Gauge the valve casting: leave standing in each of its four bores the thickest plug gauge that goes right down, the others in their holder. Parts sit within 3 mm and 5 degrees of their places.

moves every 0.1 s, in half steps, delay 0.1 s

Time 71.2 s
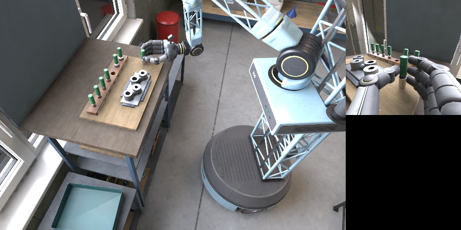C554 R468709500405500470470499595016t500480675i530519677m500519677r470519678e527597492

R500506500
R500506500
R502506499
R502506499
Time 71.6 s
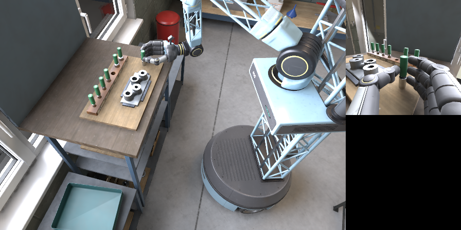C554 R468710500405500470470499595016t500480675i530519677m500519677r470519678e526598492

R500506500
R500498500
R500498500
hold
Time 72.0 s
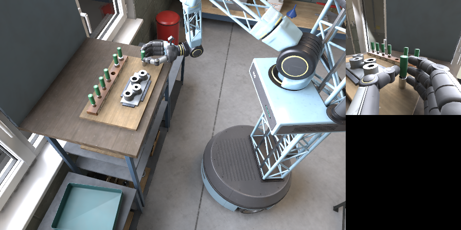C554 R468711500405500470470499595016t500480675i530519677m500519677r470519678e526599493

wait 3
Rt500506498i500497499m500497499r500496499
Rt500501500i500499500m500499500r500499500
Rt500499500i500501500m500501500r500501500
hold
Rt500499500i500501500m500501500r500501500
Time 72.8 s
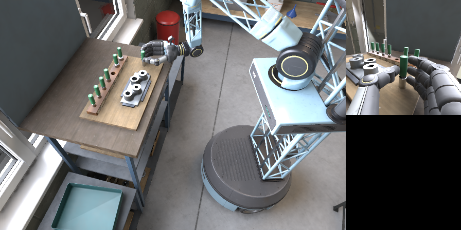C554 R468711500405500470470499595017t500479676i530520678m500520678r470520678e526598493

Ri500501500m500501500r500501500
Rt500496500i500504500m500504500r500504500
Rt500491500i500507500m500507500r500507500
Rm500507500
Rt500494500i500505500r500505500
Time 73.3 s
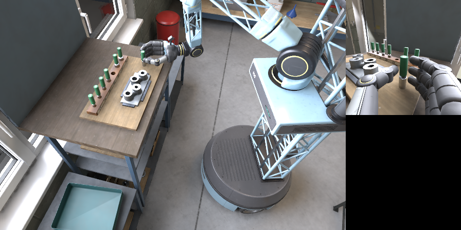C554 R468710500405500470470499595031t500472676i530526678m500526678r470526678e526598493

hold
hold
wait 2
R500480500
R500462500502500499500
